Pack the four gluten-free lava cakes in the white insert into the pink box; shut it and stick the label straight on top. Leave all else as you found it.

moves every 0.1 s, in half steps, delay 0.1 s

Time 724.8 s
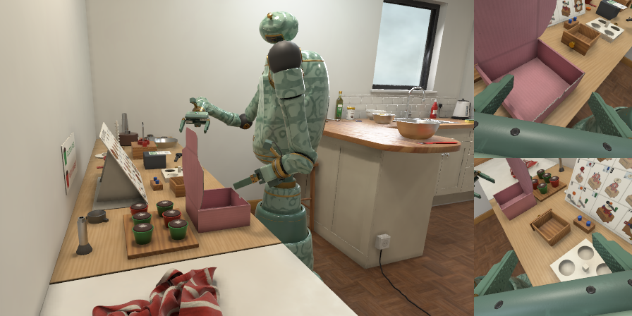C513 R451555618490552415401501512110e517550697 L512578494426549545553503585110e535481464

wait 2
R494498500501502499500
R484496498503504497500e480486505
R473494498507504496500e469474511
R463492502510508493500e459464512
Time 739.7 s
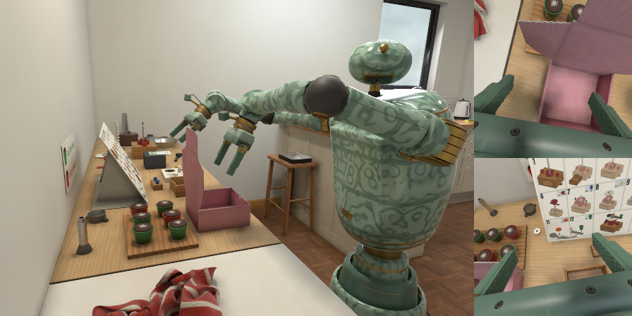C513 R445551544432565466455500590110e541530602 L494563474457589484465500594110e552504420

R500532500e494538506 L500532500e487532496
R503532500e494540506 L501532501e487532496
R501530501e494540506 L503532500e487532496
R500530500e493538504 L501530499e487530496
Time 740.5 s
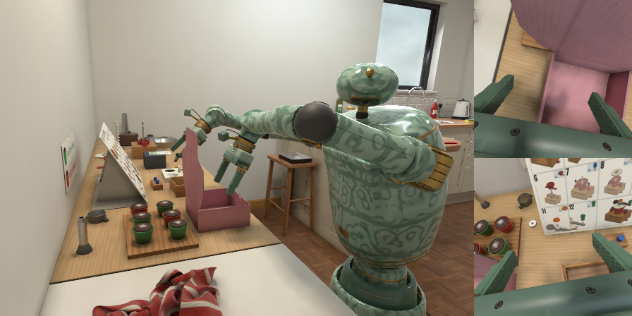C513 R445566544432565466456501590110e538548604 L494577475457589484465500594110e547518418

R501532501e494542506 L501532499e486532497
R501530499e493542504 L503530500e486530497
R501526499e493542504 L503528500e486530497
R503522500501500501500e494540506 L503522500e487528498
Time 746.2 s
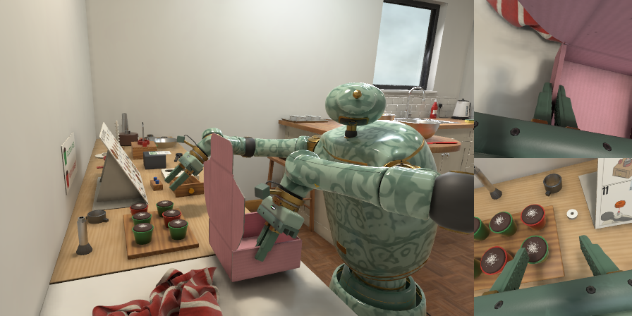C513 R446585501433569473462500593076e516566577 L518593401456589484465500594006e591540357

R503510443501502499500e485476453 L513524470
L509528486
L503518497
L500504500
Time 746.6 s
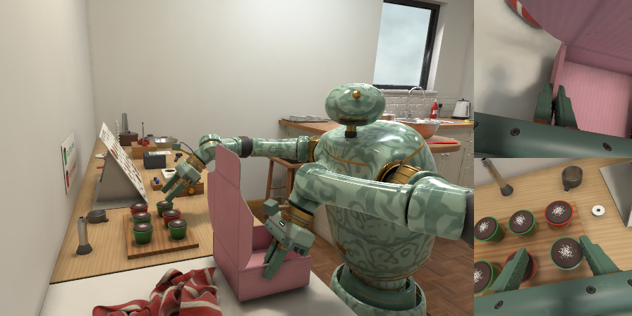C513 R446588488434571476465499594076e512562566 L521599394457589484465500594006e598546354

hold
hold
R490520513
R483540522500500500497
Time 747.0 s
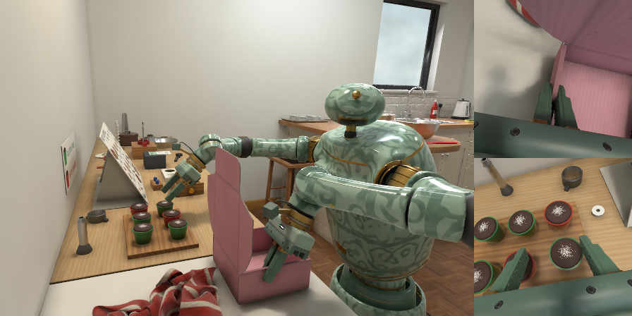C513 R445589488434571475464500593076e512562566 L521599394456589484465500594006e598546354

R487548518
R496542507
R501524501500500500497
hold
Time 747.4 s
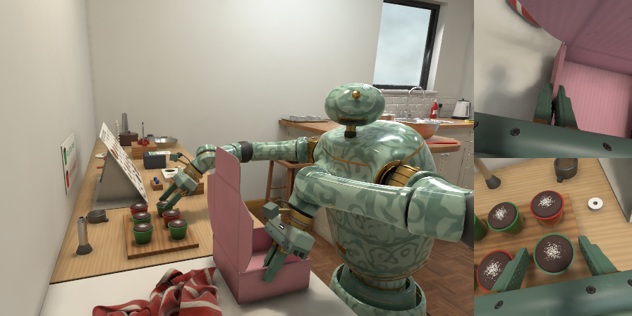C513 R443599491434571475464500593070e513568568 L521599394456589484465500594006e598546354

R503498500500500500497
hold
R500498500500500500497
hold
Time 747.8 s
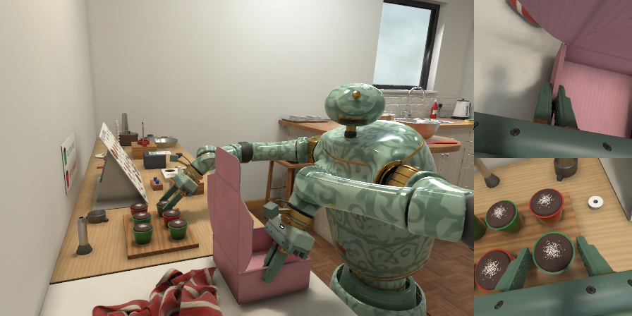C513 R443599491434571475464500593064e513568568 L521599394456589484465500594006e598546354

R501498501500500500497
R503498500
R501498499500500500497
hold
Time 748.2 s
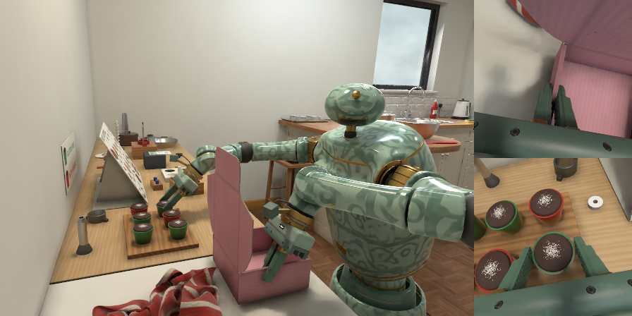C513 R443599491434571475464500593058e513568568 L521599394456589484465500594006e598546354

R501498501500500500497
hold
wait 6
R501496501
hold
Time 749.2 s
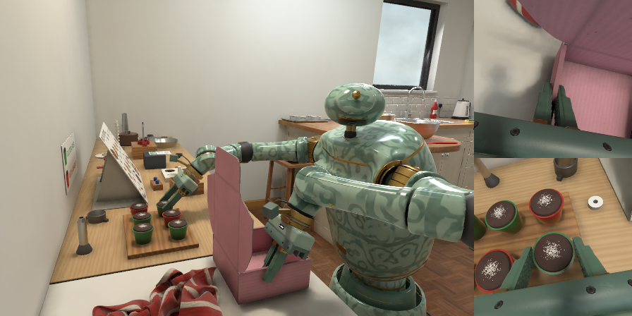C513 R443599492434571475465500593057e513568568 L521599394456589484465500594006e598546354

hold
hold
R501462499
R501426501
R503420514 L503498500
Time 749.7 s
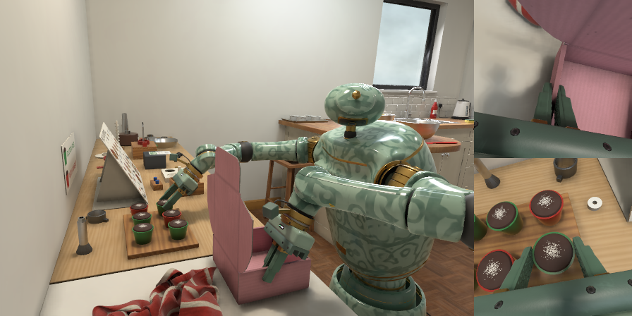C513 R443595492434571475464500593057e512566568 L521599394457589484465500594006e598546354

R503434531
R505460559
R506484586
R506496600
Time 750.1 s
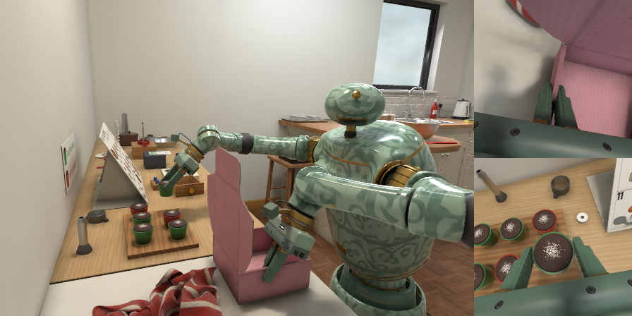C513 R444582499434571475464500593057e514559574 L521599394456589484465500594006e598546354

R508498605
R509498603
R508500605
R508500605
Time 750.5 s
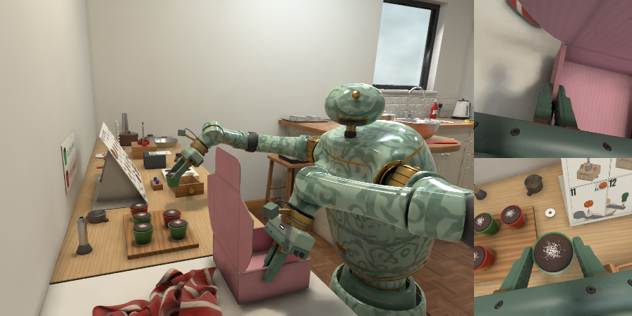C513 R446581521434571475464500593057e523561591 L521599394456589484465500594006e598546354

R509500606
R508498605
R507498608
R508500605
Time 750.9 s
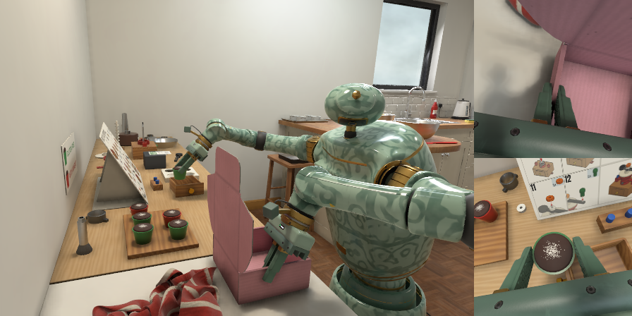C513 R448582545434571475464500593057e535562605 L521599394456589484465500594006e598546354

R508500605
R508500605
R509498606
R509498603
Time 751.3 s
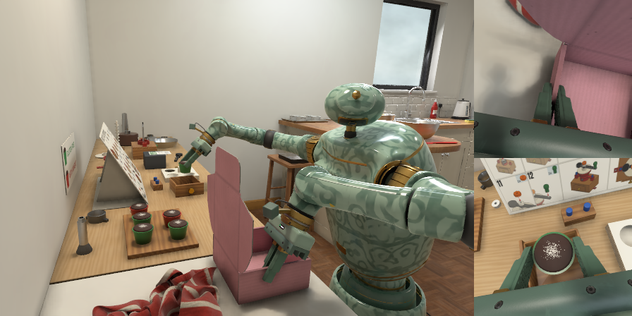C513 R450582568434571475464500593057e547561615 L521599394456589484465500594006e598546354

R508498605501502501500
R508500605
R509500606
R509500606501500499500
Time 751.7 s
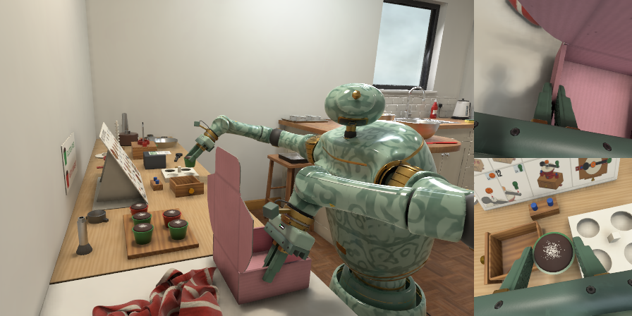C513 R452582592434571475465500594057e556560619 L521599394456589484465500594006e598546354

R508498599
R505498559
hold
hold
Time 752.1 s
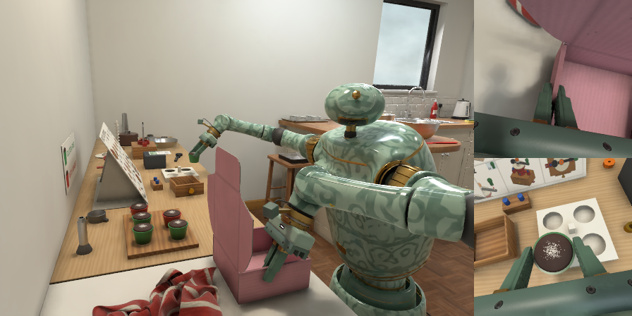C513 R453582611434571475464500593057e560559621 L521599394456589484465500594006e598546354

hold
hold
hold
R500500500
hold
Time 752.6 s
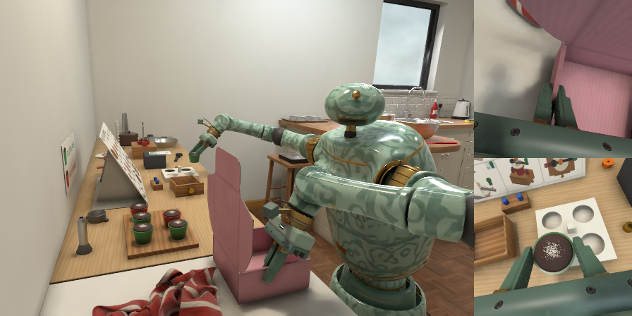C513 R453582611434571475465499594057e560559621 L521599394456589484465500594006e598546354

R501500499
hold
hold
hold
R466506486
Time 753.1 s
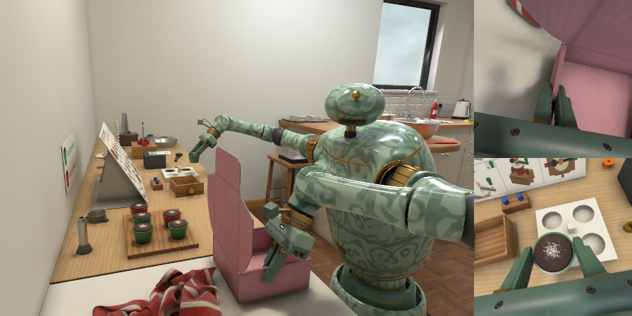C513 R453582611434571475465499594057e559559621 L521599394456589484465500594006e598546354

R432516471e432510468
R417520464500502500500e423506458
R420518467
R432524471
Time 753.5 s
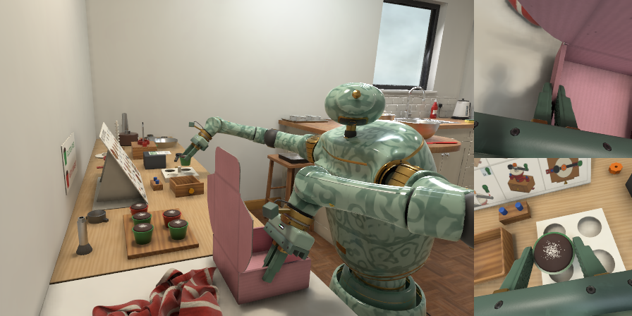C513 R441585606434571475465500594057e548560615 L521599394457589484465500594006e598546354

R446534477
R469548486
R489556494
R499548499
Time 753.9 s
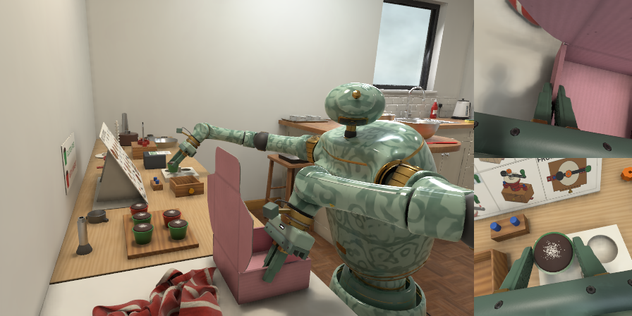C513 R429593601434571476465500594057e536564607 L521599394456589484465500594006e598546354

R501532501
R503514500
R503502500
hold
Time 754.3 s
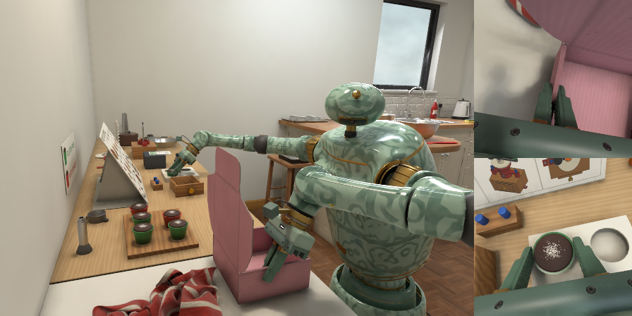C513 R429601601434571476465499594057e537567607 L521599394456589484465500594006e598546354

hold
R500500500500500500507
hold
hold
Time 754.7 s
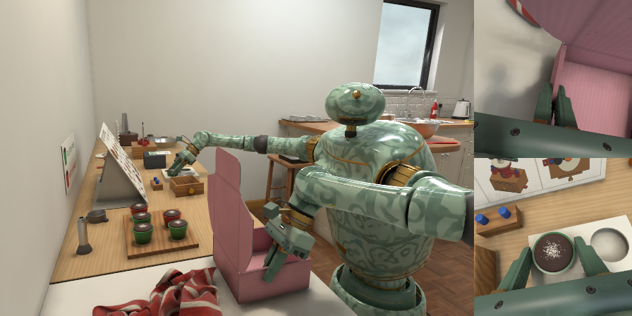C513 R429601601434571476465499594064e537567607 L521599394456589484465500594006e598546354

hold
R501478499
R503444497
R506434480500498500500
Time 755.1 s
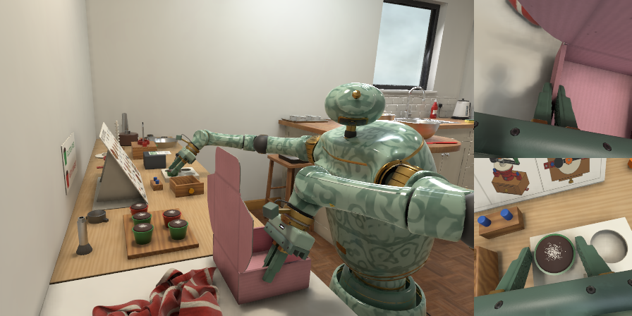C513 R429598601434571476465499594064e537566607 L521599394456589484465500594006e598546354

R512450455500494500500
R518474429500490500500
R522488408500488500500
R525496400500486500503
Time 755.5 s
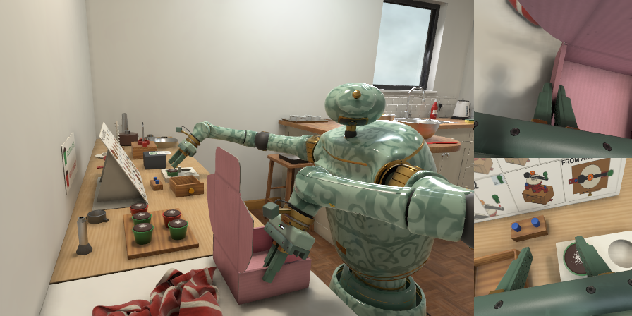C513 R432589589435571473461499592064e538563608 L521599394456589484465500594006e598546354

R526498398500484500500
R525498397497484500500
R526496396497484500500
R526496396500486500500
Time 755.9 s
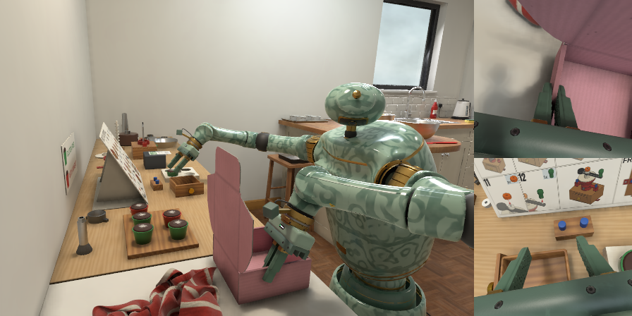C513 R437589566438571465450500587067e538564608 L521599394456589484465500594006e598546354

R525498397500486500500
R526498398499484499503e478496480
R526496398499484499500
R526496398500486500500
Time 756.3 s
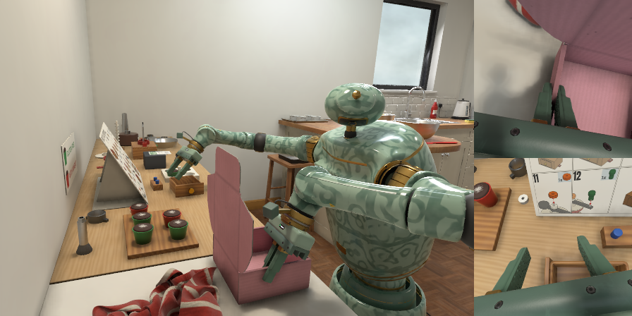C513 R442589543443571459441500581070e533564604 L521599394456589484465500594006e598546354

R528498397500486500500
R528496397499484501500
R526496396499484501500
R526498398499486499503
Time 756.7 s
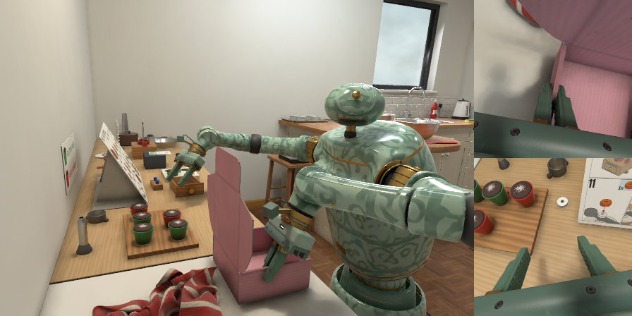C513 R447588520448571453432499574070e527564596 L521599394456589484465500594006e598546354

R526498398499486499500
R526496398500486500500
R528496397500484500500
R528496397499484501500
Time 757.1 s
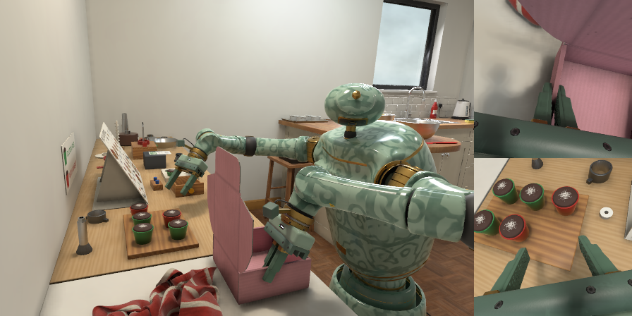C513 R452588500453571448426500567073e519565585 L521599394456589484465500594006e598546354

R528498400499486501500
R528496400500486500503
R526496401500486500500
R526496398500486500500
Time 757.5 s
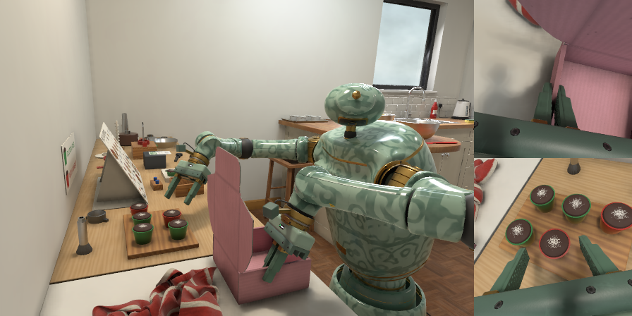C513 R458588474460571442418500557076e513565570 L521599394456589484465500594006e598546354

R528498397499486501500
R523498421499488501500
R512498466
R501496496
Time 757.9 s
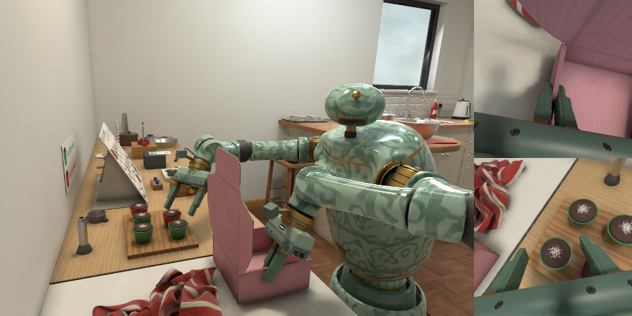C513 R462588455466571439413500549076e510564553 L521599394456589484465500594006e598546354

hold
hold
hold
hold
R500498503
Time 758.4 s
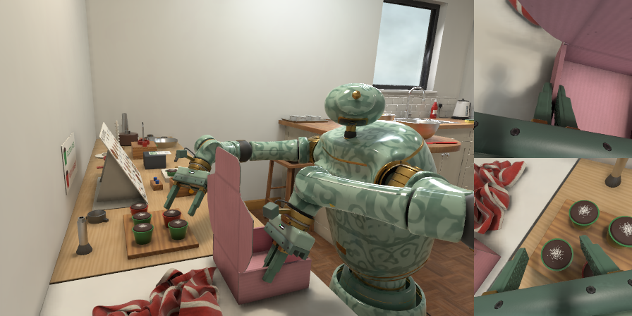C513 R462587455465571439413500549076e510564553 L521599394456589484465500594006e598546354

hold
R501498501
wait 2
R499524496
R496546490500500500497
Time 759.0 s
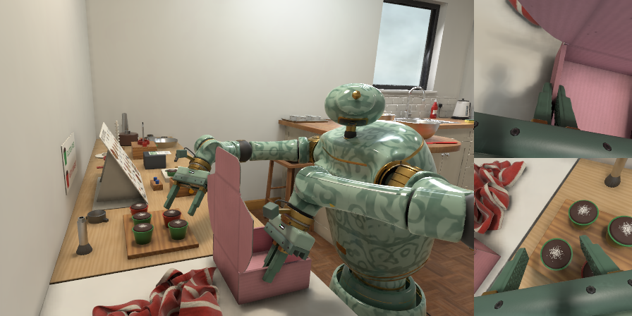C513 R462587455465571439413500549076e510564553 L521599394456589484465500594006e598546354

R497552491
R500542497
R501522501
R501506501500500500497
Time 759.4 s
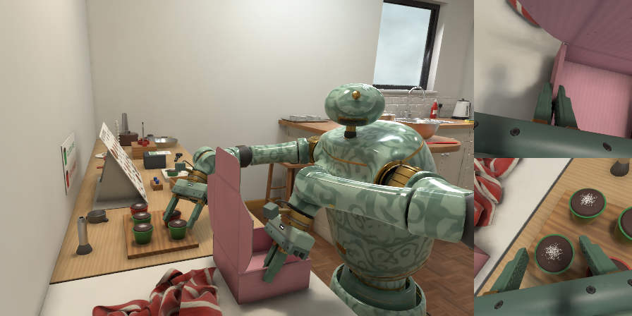C513 R461598454465571439413500549073e510570552 L521599394456589484465500594006e598546354

hold
R501498501500500500497
hold
R501498501500500500497
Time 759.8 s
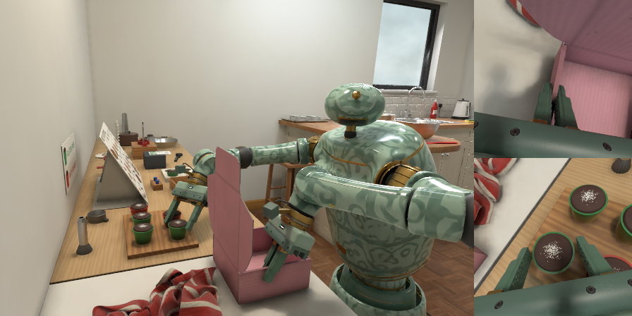C513 R461599454466571439413500549067e510570552 L521599394456589484465500594006e598546354

hold
R500498500500500500497
hold
R503498500500500500497
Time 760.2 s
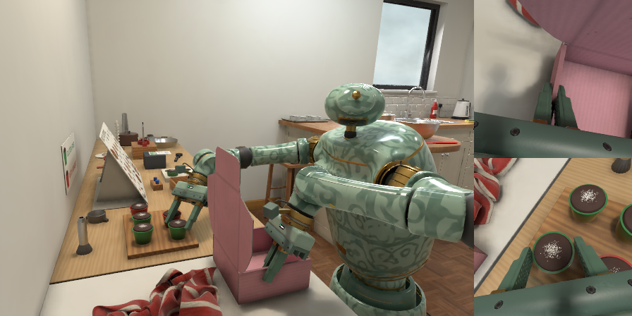C513 R461599454466571439413500549061e510570552 L521599394456589484465500594006e598546354

hold
R501500501500500500497
hold
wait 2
R500462500
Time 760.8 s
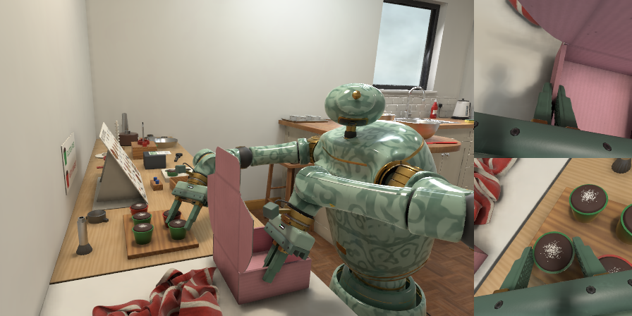C513 R461599454466571439413500549057e510570552 L521599394456589484465500594006e598546354

R500426503
R501418513500502500500
R498434530500506500500
R494460562500514500500
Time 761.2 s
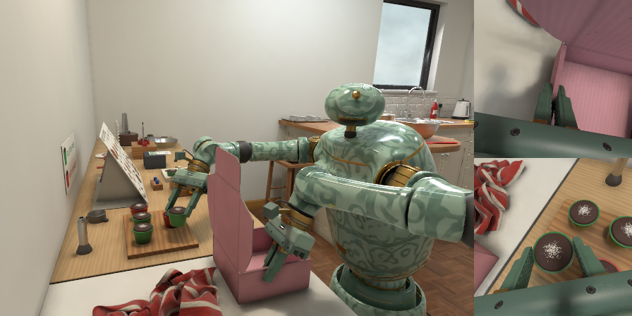C513 R461587455465571439413500549057e510563552 L521599394456589484465500594006e598546354

R492484589500520500500
R491496605499524501500
R492498609500524500500
R492500609500524500500e529492587
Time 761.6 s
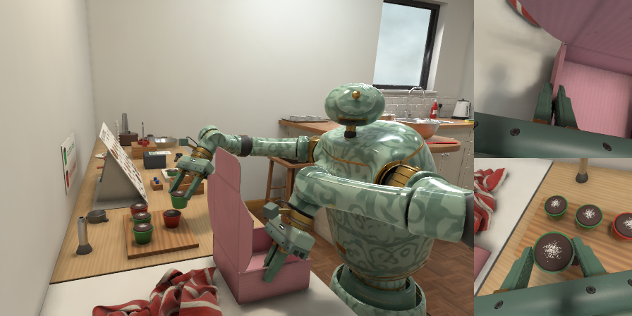C513 R460581473457571444421500561057e512561567 L521599394456589484465500594006e598546354

R490500610501524501500e532492581
R492500612501524499500
R490500610501524499500
R490498610500524500500
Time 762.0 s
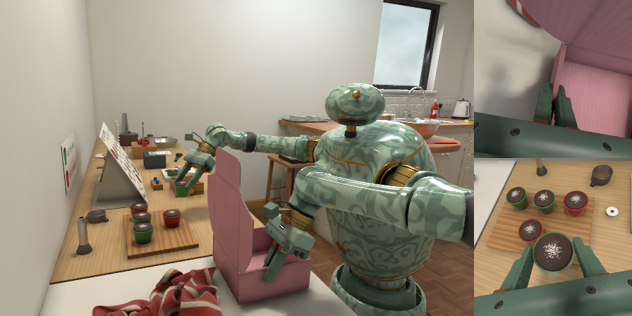C513 R458582497447571453434500575057e519560585 L521599394456589484465500594006e598546354

R493498610500524500500
R493500610500524500500
R492500609501524501500
R490498610503524500500
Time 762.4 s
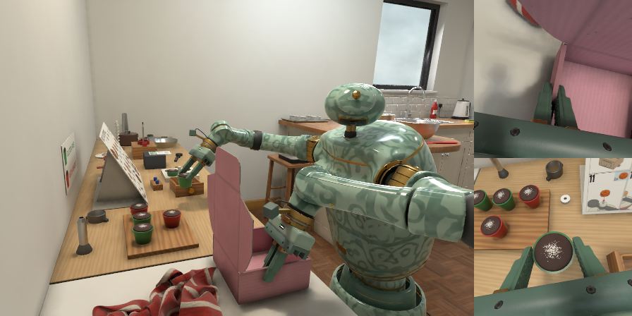C513 R457582522439571463448500586057e529560599 L521599394456589484465500594006e598546354

R493498610501524499500
R493500610500524500500
R493500610500524500500
R492498609500524500500
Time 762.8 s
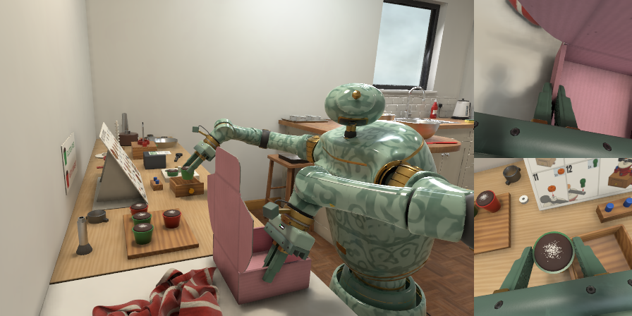C513 R455582546434571476465500594057e540560610 L521599394456589484465500594006e598546354

R493498610500524500500
R493500610501524501500
R493498610501526501500
R495498612501526499500
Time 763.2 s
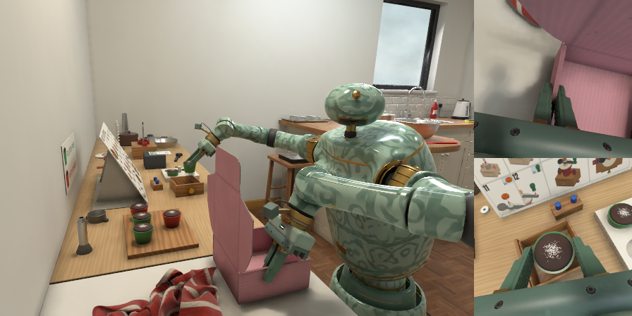C513 R454582571430571488483500598057e550560616 L521599394456589484465500594006e598546354

R495500612501524499500
R495498609501524501500
R493498610501524501500
R495498612500524500500
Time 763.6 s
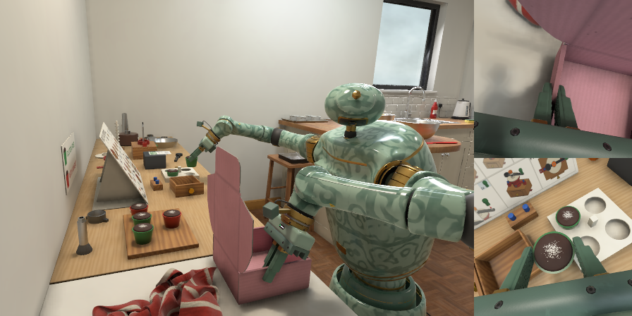C513 R453582595429571502502500600057e557559620 L521599394456589484465500594006e598546354

R498498603500524500500
R499498562
R500498520501504501500
hold
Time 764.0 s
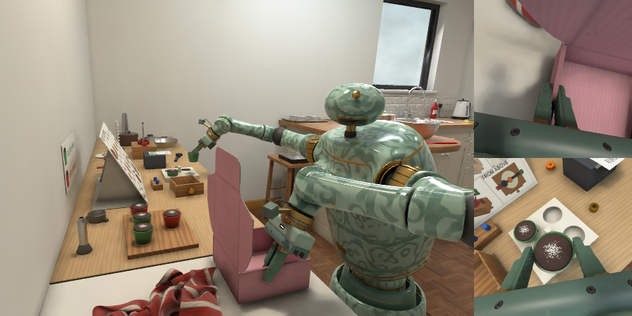C513 R452582616430571512517500599057e559559621 L521599394456589484465500594006e598546354

hold
hold
hold
R500498497
R501498496
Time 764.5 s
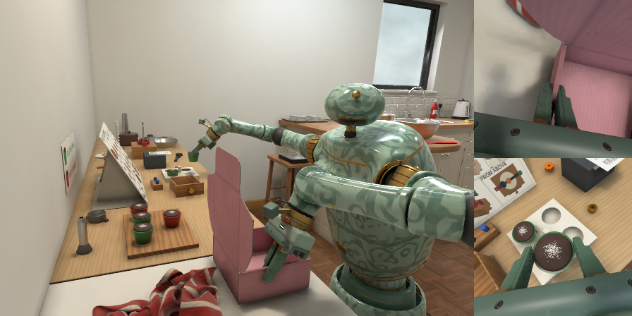C513 R452582616430571513517499599057e559559621 L521599394456589484465500594006e598546354

hold
hold
hold
R462506507e463500486
R421514513e428502467
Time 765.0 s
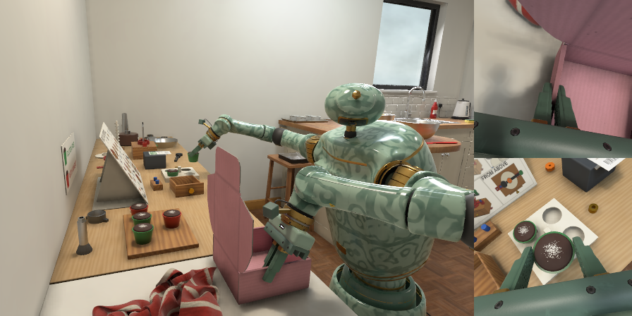C513 R452582615430571513517499599057e559559621 L521599394456589484465500594006e598546354

R404518513
R409518513
R418520513
R429528511
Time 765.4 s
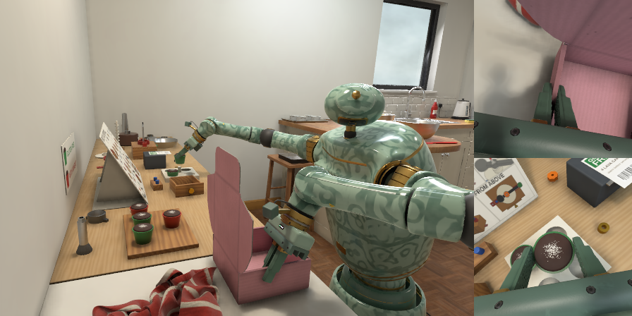C513 R433586619431571512517500599057e542560611 L521599394456589484465500594006e598546354

R456550507
R484564504500502500500
R497554503
R500534500
